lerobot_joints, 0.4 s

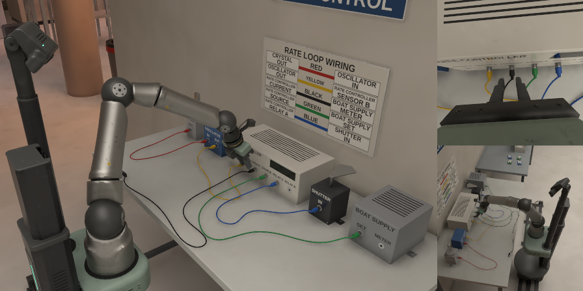R joints 124 -33 109 108 55 43 -43, 598 18 84, 45 2 -89, 3 -100 -1, 25. Torso joints 366. Base. Camera -281 -996 846, 53 71 -46, 80 -60 0
{"j1.pos": 124.2, "j2.pos": -32.7, "j3.pos": 108.5, "j4.pos": 108.5, "j5.pos": 55.1, "j6.pos": 43.1, "j7.pos": -42.7, "grip.pos": 22, "t1.pos": 366.0, "forward.pos": 0.0, "left.pos": 0.0, "turn_left.pos": 0.0}

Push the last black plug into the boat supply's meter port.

{"j1.pos": 102.9, "j2.pos": -18.1, "j3.pos": 99.2, "j4.pos": 119.6, "j5.pos": 45.6, "j6.pos": 39.2, "j7.pos": -50.4, "grip.pos": 22, "t1.pos": 366.0, "forward.pos": 0.0, "left.pos": -0.1, "turn_left.pos": 0.0}
